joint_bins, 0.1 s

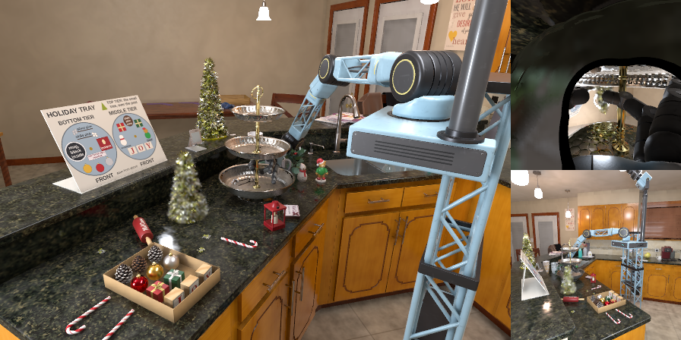R joints 42 88 8 60 -127 -75 -54, 767 -241 97, 30 86 -42, -94 33 2, 20, tips 0 -23 158, 30 123 158, 0 21 160, -30 124 157. Torso joints 877. Base. Camera -94 1044 681, 52 -78 -35, -83 -56 1

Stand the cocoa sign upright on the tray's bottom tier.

131 127 128 130 129 127 126 35 128 128 128 128 129 127 128 128 128 128 128 128 128 128 128 128
